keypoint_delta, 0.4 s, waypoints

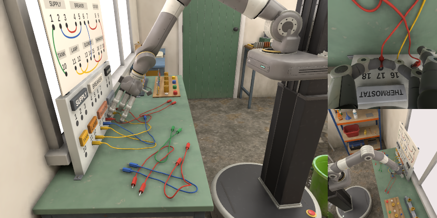R -228 426 957, -50 86 -7, 0 -8 -100, 4, tips 0 -17 159, 30 92 177, 0 11 161, -30 93 177. Camera 479, -2 41 91, 100 4 0

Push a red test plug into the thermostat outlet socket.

R477488514540518477543517487t500516490i500502499m500477484r500501499
